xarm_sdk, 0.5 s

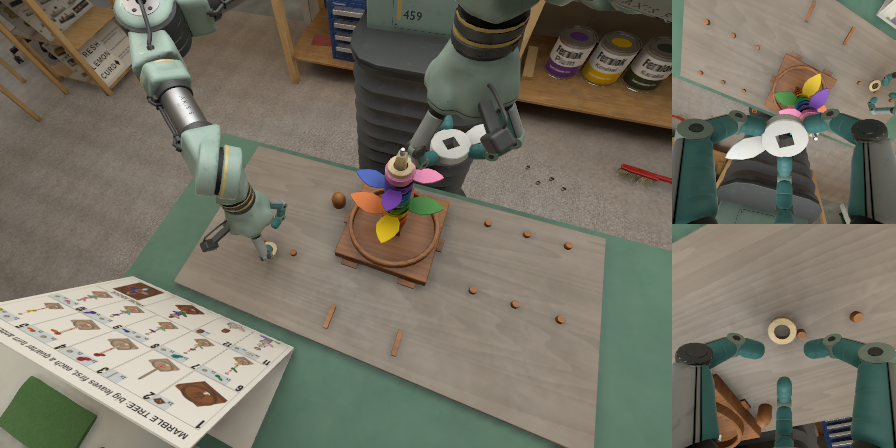R 535 -216 66, -1 1 -100, -77 -64 0, 47, tips 0 -31 132, 28 16 132, -27 16 132. L 423 94 334, 0 0 -100, 82 -58 -1, 44, tips 0 31 135, 26 -15 132, -26 -14 133. Base. Camera 734 94 684, -40 -25 -88, -37 92 -10
right.set_servo_cartesian([535.4, -216.0, 66.4, 179.9, 0.6, -49.9])
right.set_gripper_position(284)
right.move_thumb(0.0, -31.4, 131.9)
right.move_index(27.7, 15.7, 132.4)
right.move_middle(-27.4, 16.2, 132.1)
left.set_servo_cartesian([423.3, 93.7, 334.0, -179.7, -0.1, 54.7])
left.set_gripper_position(266)
left.move_thumb(0.0, 31.3, 135.2)
left.move_index(25.8, -14.7, 132.4)
left.move_middle(-26.1, -14.3, 132.7)
base.move(0.0, 0.0, 0.0)

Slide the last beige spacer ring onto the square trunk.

right.set_servo_cartesian([547.4, -218.3, 45.9, 180.3, 0.1, -44.4])
right.set_gripper_position(285)
right.move_thumb(0.0, -31.6, 131.9)
right.move_index(27.9, 15.8, 132.3)
right.move_middle(-27.6, 16.2, 132.0)
left.set_servo_cartesian([406.5, 22.5, 340.2, -179.8, 0.2, 104.2])
left.set_gripper_position(179)
left.move_thumb(0.0, 24.7, 132.5)
left.move_index(17.9, -11.1, 129.2)
left.move_middle(-17.9, -10.1, 129.3)
base.move(0.0, 0.1, 0.0)
